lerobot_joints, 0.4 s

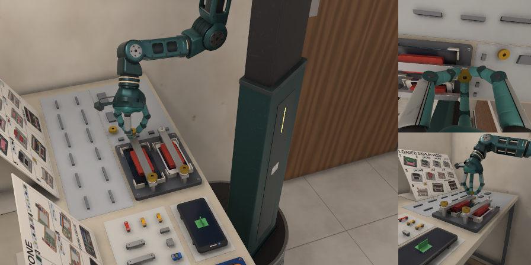R joints -67 1 97 33 -76 123, 163 342 70, 0 0 -100, 53 -85 0, 22, tips 0 -18 152, 16 10 152, -18 10 152. Torso joints 825. Base. Camera -661 1200 1030, 43 -64 -63, -82 -58 3
{"j1.pos": -66.8, "j2.pos": 1.4, "j3.pos": 97.0, "j4.pos": 33.3, "j5.pos": -75.8, "j6.pos": 122.9, "grip.pos": 15, "thumb_x.pos": 0.0, "thumb_y.pos": -18.1, "thumb_z.pos": 152.1, "index_x.pos": 16.5, "index_y.pos": 9.5, "index_z.pos": 151.8, "middle_x.pos": -17.5, "middle_y.pos": 10.1, "middle_z.pos": 151.6, "t1.pos": 825.3, "forward.pos": 0.0, "left.pos": 0.0, "turn_left.pos": 0.0}

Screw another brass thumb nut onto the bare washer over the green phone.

{"j1.pos": -69.2, "j2.pos": -1.1, "j3.pos": 100.0, "j4.pos": 25.6, "j5.pos": -67.6, "j6.pos": 138.7, "grip.pos": 5, "thumb_x.pos": 0.0, "thumb_y.pos": -7.2, "thumb_z.pos": 147.4, "index_x.pos": 3.8, "index_y.pos": 0.7, "index_z.pos": 145.0, "middle_x.pos": -5.4, "middle_y.pos": 3.6, "middle_z.pos": 145.2, "t1.pos": 825.4, "forward.pos": -0.1, "left.pos": 0.0, "turn_left.pos": 0.0}
